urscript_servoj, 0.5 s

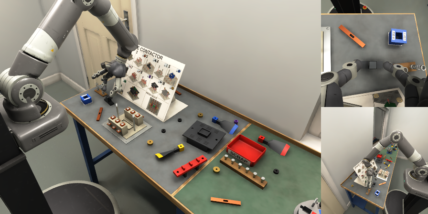R joints 0 44 10 100 -13 74 -98, 488 122 76, -46 17 -87, 19 98 9, 48, tips 0 -41 176, 30 124 158, 0 31 178, -30 121 161. Torso joints 718. Base. Camera -163 -877 831, 58 55 -60, 68 -74 -1
servoj([0.0002, 0.7636, 0.1723, 1.7449, -0.2248, 1.2990, -1.7102])
rq_move(174)
set_thumb([0.000, -0.041, 0.176])
set_index([0.030, 0.124, 0.158])
set_middle([0.000, 0.031, 0.178])
set_ring([-0.030, 0.121, 0.161])
set_torso([0.718])
set_base([0.000, 0.000, 0.0000])

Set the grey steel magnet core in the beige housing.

servoj([0.0015, 0.7655, 0.1726, 1.7495, -0.2186, 1.2854, -1.7046])
rq_move(189)
set_thumb([0.000, -0.035, 0.176])
set_index([0.030, 0.125, 0.156])
set_middle([0.000, 0.026, 0.178])
set_ring([-0.030, 0.125, 0.157])
set_base([0.000, 0.000, 0.0001])
